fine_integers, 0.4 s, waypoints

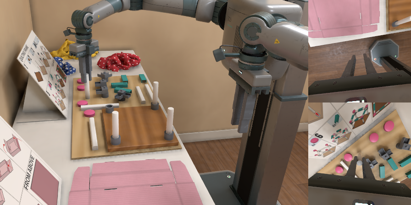R 703 -205 107, 0 0 -100, -72 -69 0, 20. L 313 449 221, 0 0 -100, -2 -100 0, 31. Base. Camera 714 1100 640, -21 -87 -45, -97 22 4
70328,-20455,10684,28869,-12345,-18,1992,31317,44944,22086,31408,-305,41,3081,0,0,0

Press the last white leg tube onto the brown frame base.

67655,-14849,14408,28883,-12351,-4,0,31319,44945,22086,31406,-306,41,3081,7,-1,0
